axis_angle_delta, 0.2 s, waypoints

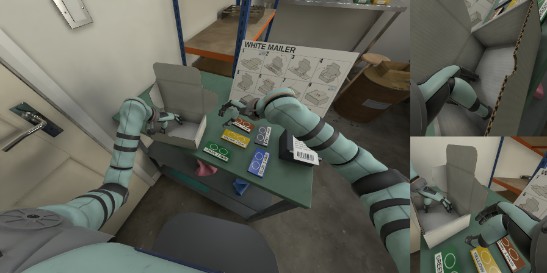R 491 36 129, -17 55 -82, 93 37 6, 40, tips 13 13 104, 18 66 105, 4 66 105. L 498 265 14, 2 -1 -100, -83 56 -2, 81, tips 12 11 103, 18 -88 105, 3 -89 105. Base. Camera 140 17 500, 57 15 -81, 21 -98 -3

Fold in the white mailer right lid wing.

right position: 5.5 0.5 -0.8; rotation: 0.61 0.20 -0.77 21.0; gripper: 4.0; thumb: 0.0 0.0 0.0; index: 0.0 0.1 0.0; middle: 0.0 0.0 0.0
left position: 0.0 0.0 -1.5; rotation: -0.13 0.34 0.93 0.1; thumb: 0.0 0.0 0.0; index: 0.0 -0.1 0.0; middle: 0.0 0.0 0.0
base: 0.0 -0.1 0.0
